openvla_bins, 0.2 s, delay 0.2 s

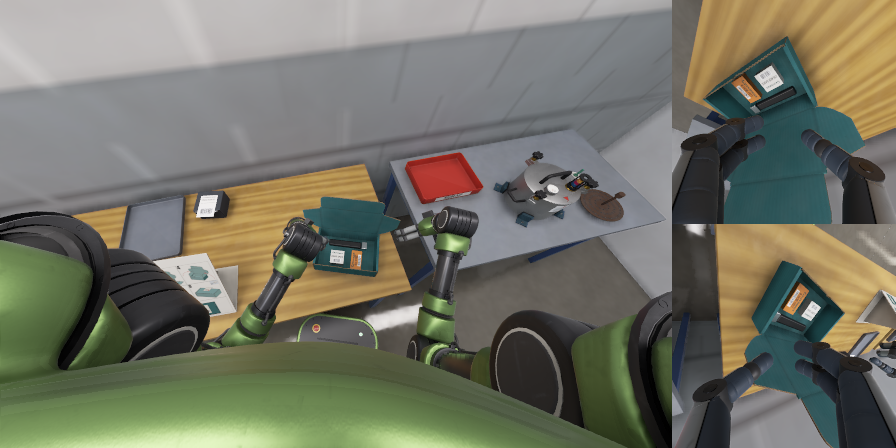R 236 33 803, -57 25 78, -73 27 -62, 23, tips 0 -20 146, 12 19 147, -12 19 147. L -66 42 776, 29 18 94, -73 -60 34, 39, tips 0 28 145, 12 -30 146, -12 -27 146. Base. Camera 953, 0 -46 -89

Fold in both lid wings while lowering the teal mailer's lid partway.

128 116 125 143 135 103 47 128 128 128 128 128 128 128 128 128 119 103 144 126 141 154 58 128 126 128 128 131 128 128 130 128 128 128 128
